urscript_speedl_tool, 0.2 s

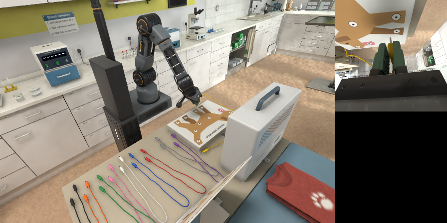R 125 571 878, 36 87 34, -70 1 72, 11. Base. Camera 699, -5 58 81, 100 8 0

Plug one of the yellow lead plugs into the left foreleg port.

speedl(in_tool([0.050, 0.042, 0.119, 0.02, -0.09, -0.01]), a=5)
rq_move(254)
set_base([0.000, 0.000, 0.00])
